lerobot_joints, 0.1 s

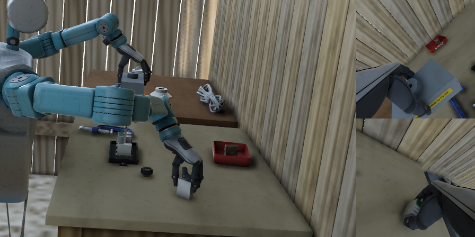R joints 123 66 -120 115 -121 90 -68, 501 -414 914, 0 0 -100, 47 -88 0, 27, tips 15 16 125, 15 73 125, 6 43 71. L joints 104 48 -68 99 78 -81 29, 580 209 1074, 0 0 -100, -93 37 0, 75, tips 15 -3 125, 22 -92 126, 4 -93 125. Torso joints 233. Camera -271 -1765 1511, 46 85 -25, 89 -44 11
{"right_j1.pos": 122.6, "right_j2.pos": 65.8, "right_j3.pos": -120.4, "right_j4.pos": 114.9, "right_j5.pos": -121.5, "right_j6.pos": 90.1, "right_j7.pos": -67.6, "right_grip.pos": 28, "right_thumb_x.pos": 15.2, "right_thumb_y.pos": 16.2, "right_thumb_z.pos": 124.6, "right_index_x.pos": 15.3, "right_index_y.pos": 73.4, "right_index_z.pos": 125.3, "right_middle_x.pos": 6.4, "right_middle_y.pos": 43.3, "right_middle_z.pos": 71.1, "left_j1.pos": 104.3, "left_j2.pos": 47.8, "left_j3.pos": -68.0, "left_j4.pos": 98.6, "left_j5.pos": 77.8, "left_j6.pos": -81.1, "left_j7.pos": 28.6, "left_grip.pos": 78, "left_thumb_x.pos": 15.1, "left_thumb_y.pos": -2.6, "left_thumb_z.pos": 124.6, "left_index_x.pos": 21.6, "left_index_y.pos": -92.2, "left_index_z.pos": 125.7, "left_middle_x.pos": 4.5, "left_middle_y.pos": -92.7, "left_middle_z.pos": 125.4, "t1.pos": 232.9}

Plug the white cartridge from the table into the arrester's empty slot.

{"right_j1.pos": 123.5, "right_j2.pos": 65.5, "right_j3.pos": -119.5, "right_j4.pos": 114.8, "right_j5.pos": -120.1, "right_j6.pos": 91.8, "right_j7.pos": -67.5, "right_grip.pos": 12, "right_thumb_x.pos": 16.2, "right_thumb_y.pos": 28.8, "right_thumb_z.pos": 122.4, "right_index_x.pos": 16.3, "right_index_y.pos": 62.3, "right_index_z.pos": 123.3, "right_middle_x.pos": 6.4, "right_middle_y.pos": 43.3, "right_middle_z.pos": 68.7, "left_j1.pos": 104.4, "left_j2.pos": 47.8, "left_j3.pos": -68.0, "left_j4.pos": 98.6, "left_j5.pos": 77.8, "left_j6.pos": -81.1, "left_j7.pos": 28.5, "left_grip.pos": 63, "left_thumb_x.pos": 17.2, "left_thumb_y.pos": -36.6, "left_thumb_z.pos": 120.7, "left_index_x.pos": 20.1, "left_index_y.pos": -70.1, "left_index_z.pos": 124.7, "left_middle_x.pos": 4.1, "left_middle_y.pos": -80.7, "left_middle_z.pos": 124.4, "t1.pos": 232.9}
